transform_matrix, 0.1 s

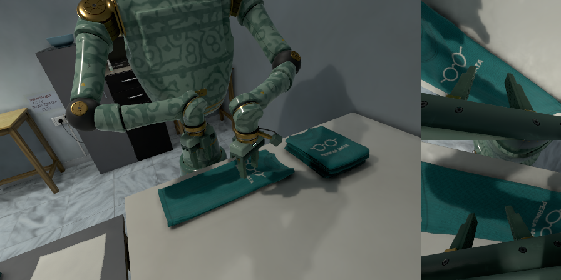R 282 -71 856, -2 0 -100, -41 91 0, 50. L 403 44 854, -3 1 -100, 40 -92 -2, 50. Base. Camera 878 -210 1311, -81 25 -53, 37 92 -14
right matrix: -0.910 -0.415 -0.015 0.282 -0.415 0.910 -0.004 -0.071 0.016 0.002 -1.000 0.856; gripper: 0.050
left matrix: 0.916 0.400 -0.032 0.403 0.400 -0.916 0.009 0.044 -0.025 -0.021 -0.999 0.854; gripper: 0.050
base: 0.000 0.000 0.000

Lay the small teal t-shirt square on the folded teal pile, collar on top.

right matrix: -0.959 -0.284 -0.008 0.273 -0.284 0.959 0.000 -0.053 0.007 0.002 -1.000 0.854
left matrix: 0.961 0.277 -0.020 0.401 0.277 -0.961 0.007 0.026 -0.017 -0.012 -1.000 0.852
